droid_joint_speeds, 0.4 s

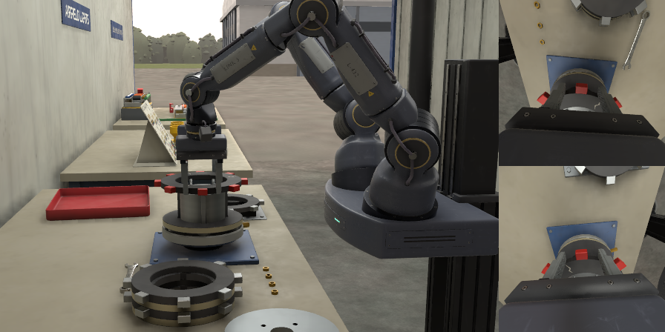R joints -3 35 8 94 -23 56 -67, 493 -147 999, -1 9 -100, -100 0 1, 62. L joints -18 41 2 90 -19 56 -59, 493 58 998, -1 -8 -100, 100 0 -1, 62. Torso joints 571. Base. Camera 520 1378 1289, -10 -98 -18, -99 10 0

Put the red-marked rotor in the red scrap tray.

[0.02, 0.35, 0.02, -0.83, 0.03, 0.46, -0.20, 0.43, 0.05, 0.37, 0.03, -0.87, 0.03, 0.47, -0.19, 0.43, 0.000, 0.000, 0.000, 0.000]
